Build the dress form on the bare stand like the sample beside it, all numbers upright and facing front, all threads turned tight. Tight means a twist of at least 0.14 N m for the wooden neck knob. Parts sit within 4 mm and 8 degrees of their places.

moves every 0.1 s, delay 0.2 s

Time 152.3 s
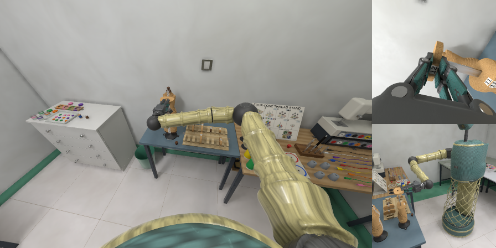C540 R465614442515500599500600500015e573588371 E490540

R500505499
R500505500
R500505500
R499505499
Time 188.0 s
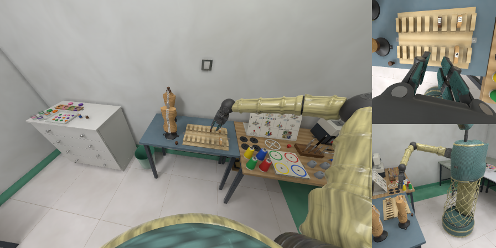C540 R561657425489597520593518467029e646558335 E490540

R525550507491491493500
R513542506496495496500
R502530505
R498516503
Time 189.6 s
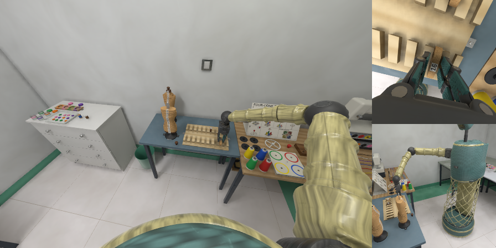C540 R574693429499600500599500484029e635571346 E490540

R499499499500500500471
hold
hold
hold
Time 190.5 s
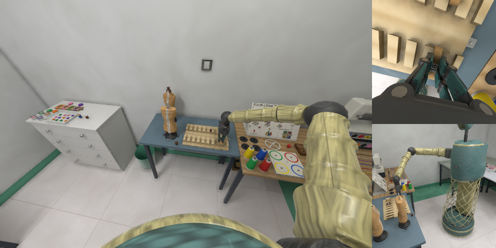C540 R574691429499600500599501484015e635570346 E490540

R491457500502502501500
R482449502505505504500
R474447503509508507500
R467448504514512510500
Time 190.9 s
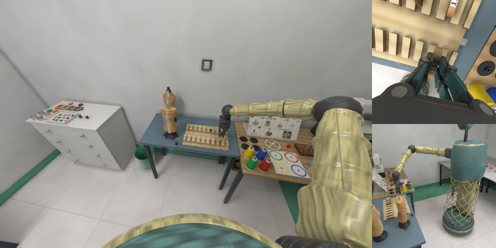C540 R570673429497600505598504480015e639562342 E490540

R463452504517515513500
R462457505519517514500e515492484
R462461506520517514500e511495488
R463466505520516514500e508499492
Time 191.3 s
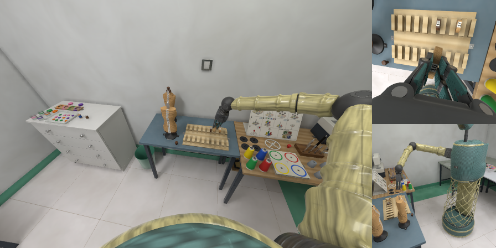C540 R555652432484594531589527463015e646556335 E490540

R464469505519515514500
R464471505518515514500
R463473505518515513500
R461473506519516513500e488519515
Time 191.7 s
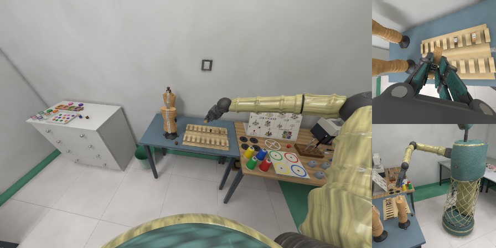C540 R540638434477577560570556456015e647556334 E490540

R459473506520517514500e483523520
R456473507521518514500e474523527
R453472508522519515500e463524534
R451473508523519515500e451525539
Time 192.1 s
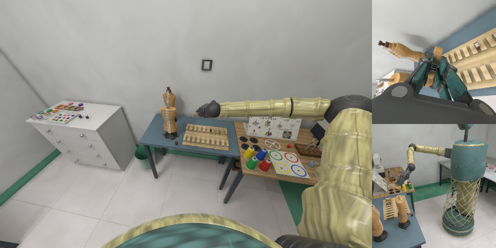C540 R522625436482551584545580461015e639563342 E490540

R450475508523519515500e441523541
R448478508522519514500e432523541
R445480508520517513500e425523538
R442484509517514511500e424519533
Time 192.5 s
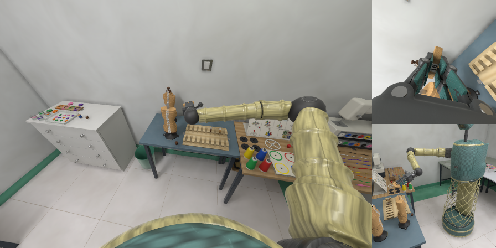C540 R500614440500519598515597481015e615574359 E490540

R443489509513511508500
R450496508507507504500
R459502508503504502500
R470508507e468511506
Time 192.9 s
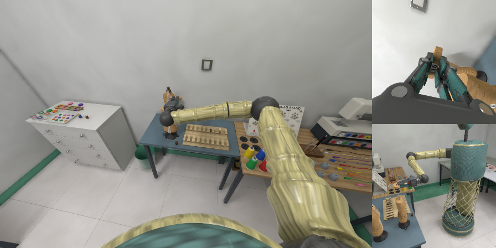C540 R477608443515501599500600499015e585579370 E490540

R479512505
R487512504
R492510502
R496506501
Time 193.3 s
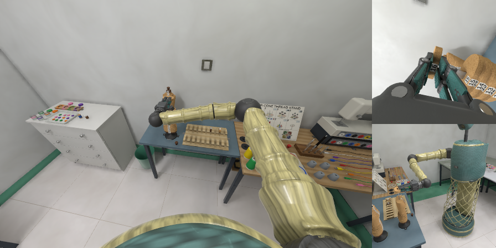C540 R466612446516500599499600500015e573583372 E490540

hold
hold
hold
R500501499
R499503500
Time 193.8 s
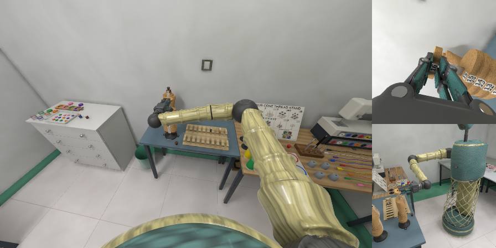C540 R465614446516501599500600500015e572584372 E490540

R499504500
R499505500
R500505500
R500505500
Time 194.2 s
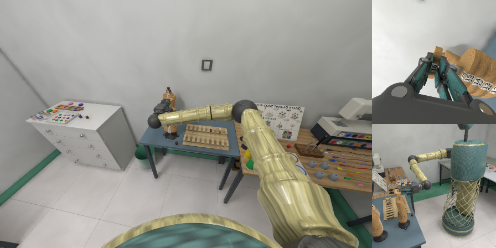C540 R465616446516501599500600499015e571585372 E490540

R500505500
R500505499
R500505499
R500505500
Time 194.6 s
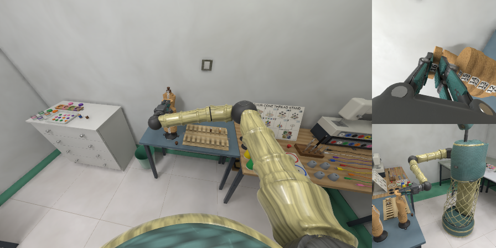C540 R465618446516501599500600499015e571586372 E490540

R500505500
R500504500
hold
hold
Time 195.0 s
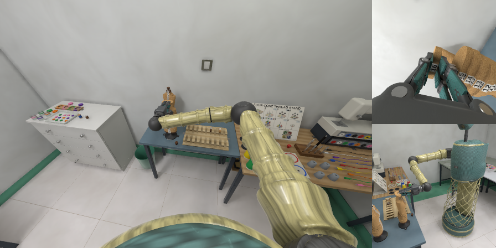C540 R465620446516501599500600500015e571587372 E490540

hold
R500506500
R500513500
R500515499
R500512499500500500510
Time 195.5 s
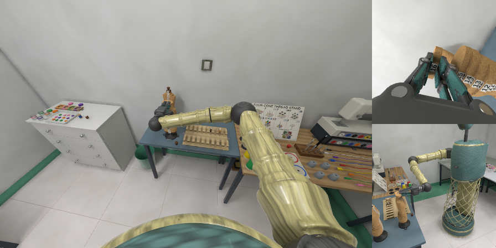C540 R465622447516501599500600499015e570588372 E490540

R500506500500500500507
R499501500
hold
hold
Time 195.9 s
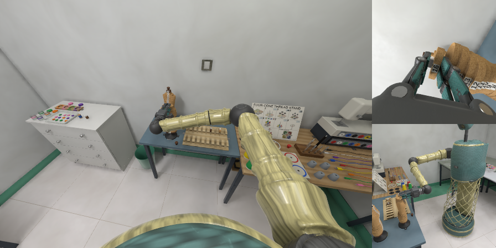C540 R465626447516500599500600500022e570590372 E490540

hold
R498502489e502506499
R500503479
R516499473500500499500
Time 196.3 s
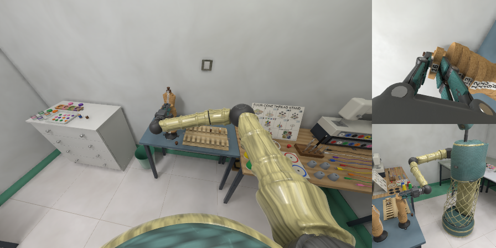C540 R465627445516501599500600499022e570591372 E490540

R535494473499500498506
R552495482495499497500
R561500494490498494500e562485486
R563506502484497491500e567482481
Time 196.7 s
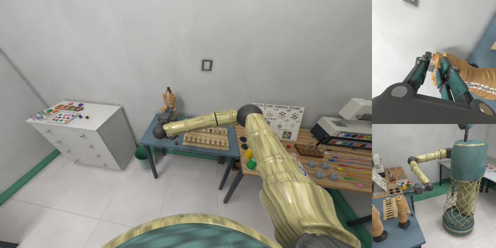C540 R478626434515504599502600496028e585588370 E490540

R563512505479496489500e566478477
R562514508476494488500e562476474
R561517510474491488500
R558519511472489489500
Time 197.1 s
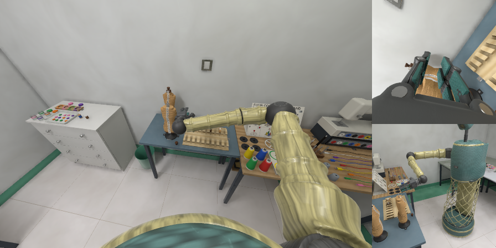C540 R506630437511530595520593469028e613579360 E490540

R556521511472487490500e547480469
R551522511474484491500e540486471
R547522512475483492500e529486477
R541519511477482493500e520487483
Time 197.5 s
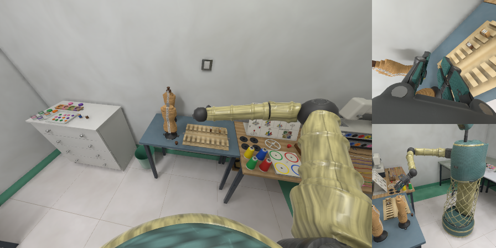C540 R530640442501564577543569442028e634570347 E490540

R536519510480482494500
R533519510482482494500
R531519509482482493500
R529519509483481493500
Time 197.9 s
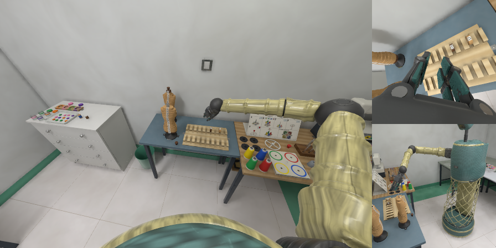C540 R547649447491585552566544439028e640566342 E490540

R529520510483480492500
R530522511483479492500e486510512
R532526512483477491500e482516515
R535532515484477491500
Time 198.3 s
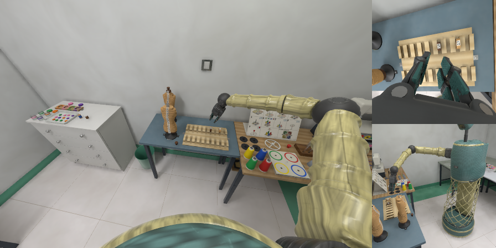C540 R561658452490596525586521454028e636567345 E490540

R536538518486479491500
R531543519490484492500
R524543519494490494500
R514535514498495497500
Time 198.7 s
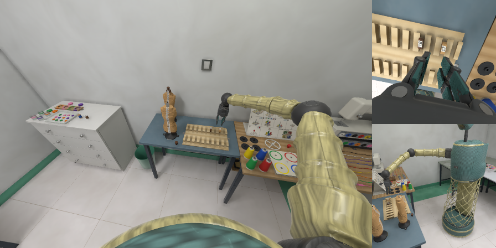C540 R576674460497600502598503480028e624577354 E490540

R506524509500498498500
R501511504
R499502501
hold
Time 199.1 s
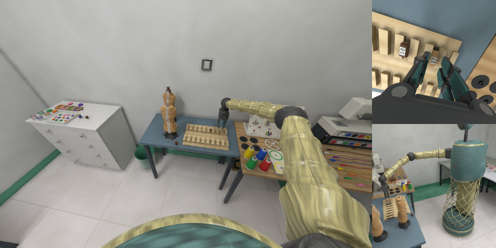C540 R580686465499600499599500484028e616585358 E490540

hold
hold
hold
R499508500
R499517500
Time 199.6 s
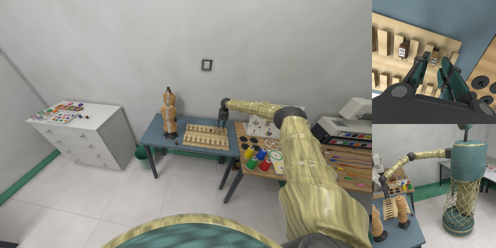C540 R580686465500600500599500484028e616585358 E490540

R499519500
R499515500
R499508499
hold
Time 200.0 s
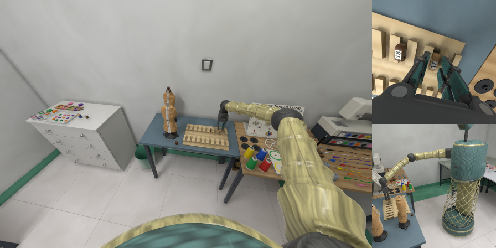C540 R580692465500600500599500484028e614589359 E490540

hold
R500499500500500500471
hold
hold
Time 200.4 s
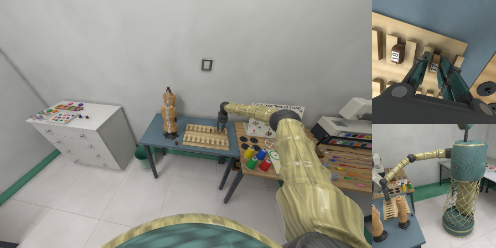C540 R580694465500600500599500484028e614589359 E490540

hold
hold
hold
R499488499
R499476499
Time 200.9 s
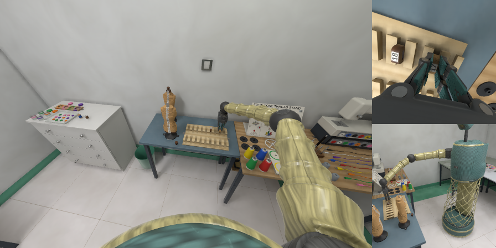C540 R580694465500600500599500484015e614589359 E490540

R496463498501501501500
R490455496502502502500
R480448494506505504500
R470446491510509507500
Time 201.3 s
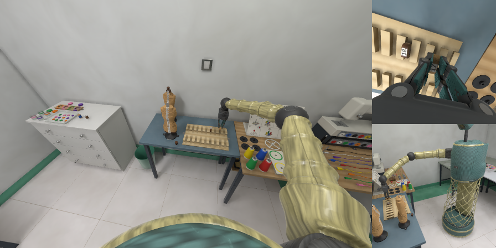C540 R578679464499600502598502483015e619581357 E490540

R463448489514513511500
R460451489518516514500
R459457489520517515500
R459462489520517515500e526489478
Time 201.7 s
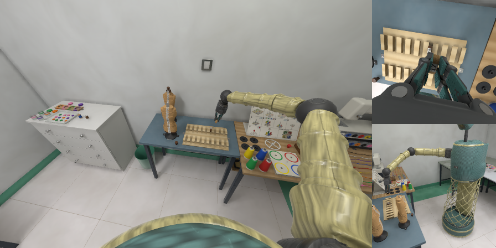C540 R563657460487596524592521467015e633568348 E490540

R461467490519516515500e519496484
R463470491518515514500e513499489
R464473492517514512500e507501494
R465475492516514512500e502507499
